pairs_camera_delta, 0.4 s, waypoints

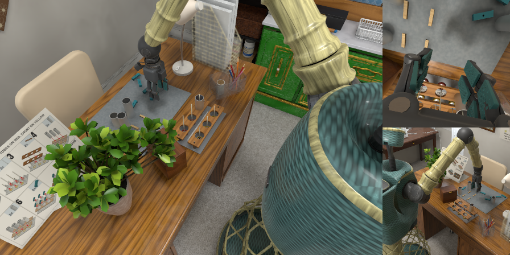R -147 -165 1084, 4 59 80, 51 -70 49, 58. Base. Camera 942, -3 -59 -80

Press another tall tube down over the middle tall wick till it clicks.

position x=-160 y=+19 z=+18 rotation rx=+0.0 ry=-0.4 rz=+0.3 | base forward=+0 left=+0 turn_left=+0.0
